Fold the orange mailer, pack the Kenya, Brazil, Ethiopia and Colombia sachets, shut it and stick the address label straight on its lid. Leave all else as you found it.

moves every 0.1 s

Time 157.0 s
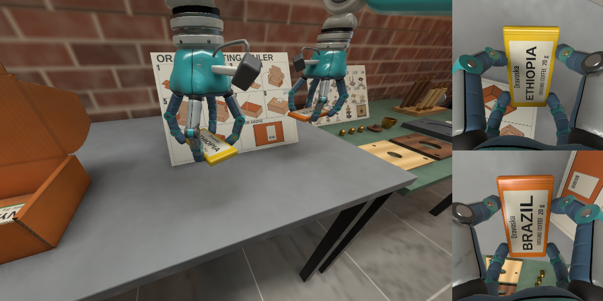C533 R553530345500600500528500596074t500455623i541500623m500542623r457500623e601484291 L490531307500600500487500401072t500546623i536500622m500461623r457500623e424453297 E500533

R496498478500499500500r510499498
R493498459500498500500i492499499r509499499 Lt500494500i493499499m501509498r509499499
R491499450500497500500i492499499r509499499e522504487
R491498449500497500500i492499499r509499499
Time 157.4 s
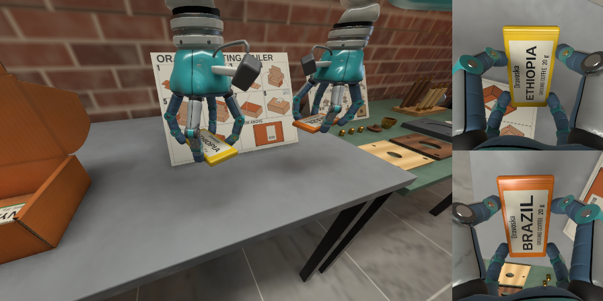C533 R550530327500600500525500597074t500455623i541500623m500542623r457500623e608485287 L490531308500600500487500401072t500547623i536500623m500461623r457500623e424453297 E500533

R490498450500497500500i492499499r509499499
R491499454i492499499r509499499
R495498471500499501500i492499499r509499499
R499498490i492499499r509499499
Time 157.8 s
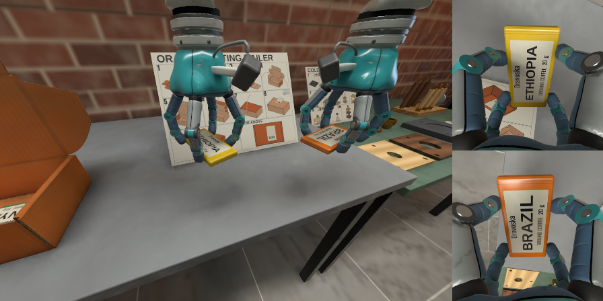C533 R548530312500600501522499597074t500455623i541500623m500542623r457500623e613487284 L490531308500600500487500401072t500546623i536500623m500461623r456500623e424453297 E500533

Ri492499499r509499499 Li492499498m501508498r510499498
R499499500499500500500i492499499r509499499 Li492499498m501508498r510499498
Ri492499499r509499499 Li492499499m501508499r510499499
Ri492499499r509499499 Li492499499m501508499r510499499
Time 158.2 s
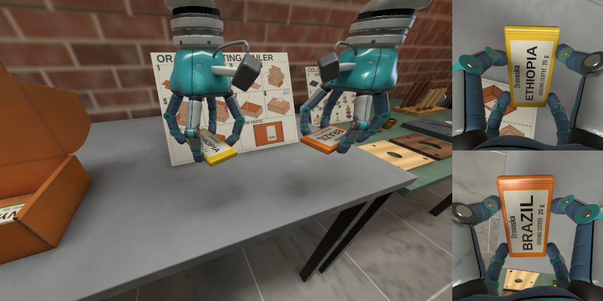C533 R548530312500600500522500597074t500455623i541500623m500542623r457500623e613487283 L490531308500600500487500401072t500546623i537500623m500461622r456500623e424453297 E500533

Ri492499499r509499499 Li492499499m501508499r510499499 B498500495
Ri492499499r509498499 Li492499498m501509499r510499499 B494501486
Ri492499499r509498499 Li492499498m502509499r510499499 B491500476
R501498497i492499499r509498499 Li492499498m502509499r510499499 B487499470
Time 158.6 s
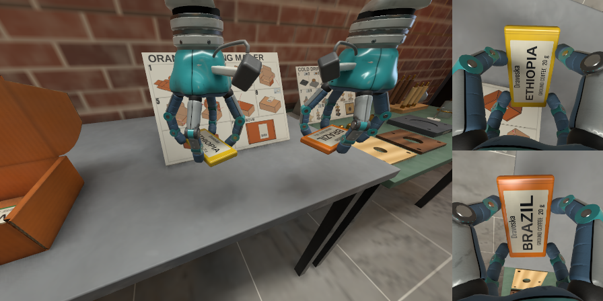C533 R548530311500600500522500597074t500455623i541500623m500542623r457500623e612487285 L490531307500600500487500401071t500546623i536500623m500461623r456500623e423453296 E500533

Ri492499499r509498499 Li492498498m502508498r510498499 B483499460
R501498499i492498499r509498499 L501499499i492498498m502508498r510498499 B481498450
Ri492498499r509498499 Li492498498m502508498r510498499 B478496442
R501499500i492498499r509498499 Li492498499m502508499r510498499 B475495432
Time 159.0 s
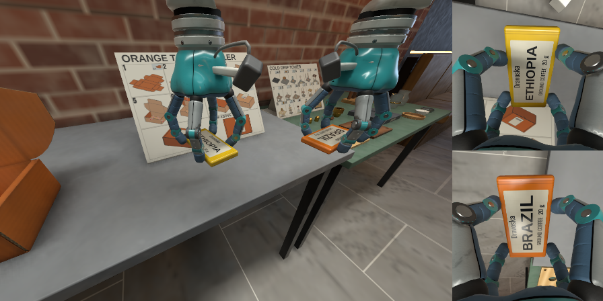C533 R548530312500600500522500597074t500455623i541500623m500542623r457500623e612487287 L491532308500600500487500401071t500546623i536500623m500462622r456500623e423453297 E500533

Ri492498499r509498499 L500498499i492498499m502508499r510498499 B473494420
Ri492498499r509498499 Li492498499m502508499r510498499 B471493409
R501499499i492498499r509498499 Li492498498m502509498r510498499 B470492398
Ri492498499r509498499 L501499499i492498498m502509498r510498499 B469490395
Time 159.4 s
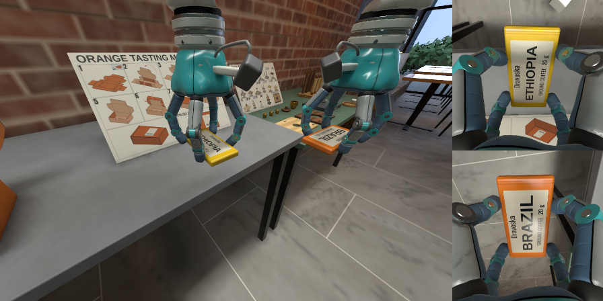C533 R548530311500600500522500597074t500455623i541500623m500542623r457500623e612487288 L491531308500600500487500401071t500546623i536500623m500461623r456500623e422453296 E500533

R500499499i492498499r509498499 Li492498498m502509498r510498499 B469489394
Ri492498499r509498499 Li492498499m502508499r510498499 B469486395
Ri492498499r509498499 Li492498499m502508499r510498499 B470484396
Ri492498499m499491499r509498499 Li492498499m502508499r510498499 B471483398
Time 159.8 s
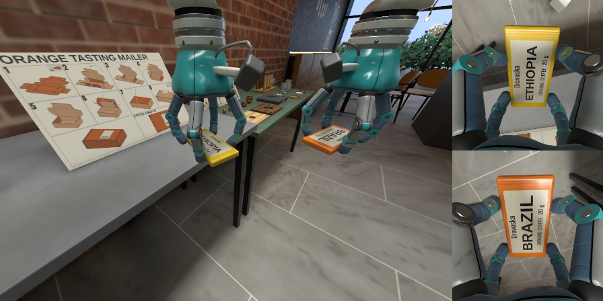C533 R548530311500600500522500597074t500455623i541500623m500542623r457500623e612487288 L491531308500600500487500401072t500546623i537500623m500461623r456500623e422453296 E500533

Ri492498499m499491499r509498499 Li492498498m502509498r510498499 B474480404
Ri492498499m499491499r509498499 Li492498498m502509498r510498499 B475478407
Ri492498499m499491499r509498499 Li492498498m502509498r510498499 B477477412
Ri492498499m499491499r509498499 Li492498499m502508499r510498499 B479474422
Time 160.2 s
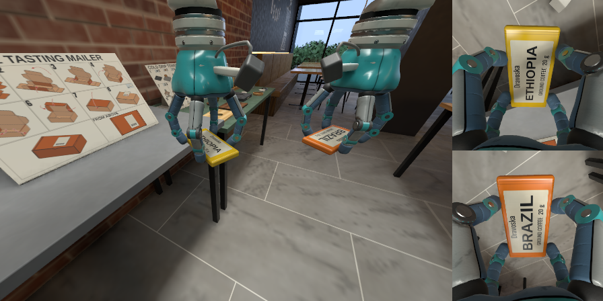C533 R548530311500600500522500597074t500455623i541500623m500542623r457500623e612487286 L491531308500600500487500401071t500546623i536500623m500462622r456500623e423453296 E500533

Ri492498499m499491499r509497499 Li492498499m502508499r510498499 B481473430
Ri492498499m499491499r509497499 Li492498499m502508499r510498499 B485471439
Ri492498499m499491499r509497499 Li492498498m502509498r510498499 B489470447
Ri492498499m499491499r509497499 Li492498498m502509498r510498499 B492469459
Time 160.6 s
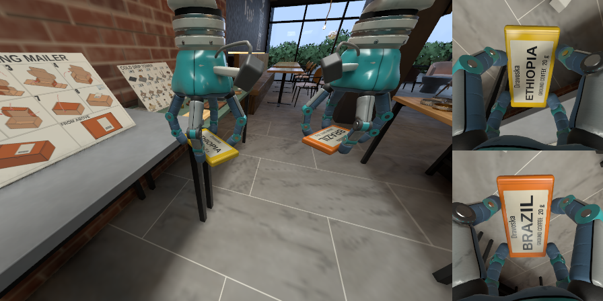C533 R548530311500600500522500597074t500455623i541500623m500542623r457500623e614487283 L491531308500600500487500401072t500546623i537500623m500461623r456500623e424453297 E500533

R500499500i492498499m499491499r509497499 Li492498498m502509498r510498499 B494467479
R498498500i492498499m499491499r509497499 L498498500i492498498m502509498r510498499 B489466497
R498498499i492498499m499491499r509497499 Li492498498m502509498r510498499 B480466508
Ri492498499m499491499r509497499 Lt500495500i492498499m502509499r510498499 B469468503
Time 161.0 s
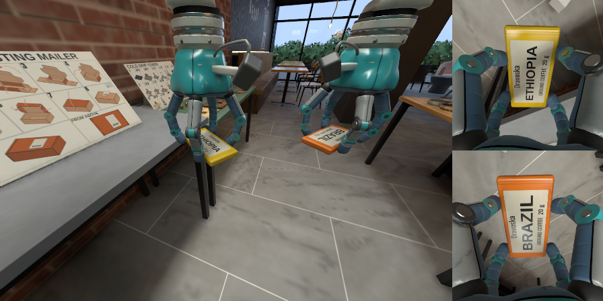C533 R548530311500600500522500597074t500455623i541500623m500542623r457500623e614487283 L491531307500600500487500401071t500546623i536500623m500462622r456500623e425453298 E500533

Ri492498499m499491499r509497499 Li492498499m502508499r510498499 B459470506
R500498498i492497499m499491499r509497499 Li492498499m502508499r510498499 B451471512
Ri492497499m499491499r509497499 L499499498i492498498m502509498r510498499 B444474518
Ri492497499m499491499r509497499 L499499499i492498498m502509498r510498499 B438476523
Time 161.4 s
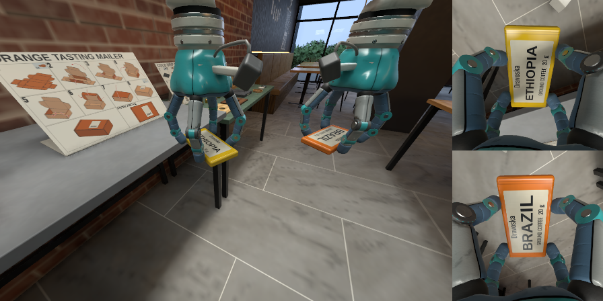C533 R548530311500600500522500597074t500455623i541500623m500542623r457500623e615487284 L491531307500600500487500401072t500547623i536500623m500462623r456500623e425453301 E500533

R500498499i492497499m499491499r509497499 Li492498498m502509498r509498499 B433479526
Ri492497499m499491499r510497499 Li492498498m502509498r510498499 B430482529
Ri492497499m499491499r510497499 L500498498i492498498m502509498r510498499 B429485530
Ri492497499m499491499r510497499 Li492498499m502508499r510498499 B429488531
